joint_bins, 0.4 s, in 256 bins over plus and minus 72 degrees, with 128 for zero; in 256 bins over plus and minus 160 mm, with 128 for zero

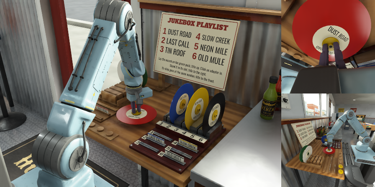R joints -10 38 13 107 -25 42 -47, 526 167 50, 0 0 -100, 93 -37 0, 13. Torso joints 498. Base. Camera -249 -561 647, 67 60 -44, 65 -76 -3

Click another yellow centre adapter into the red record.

127 131 127 128 128 125 130 0 128 128 128 128
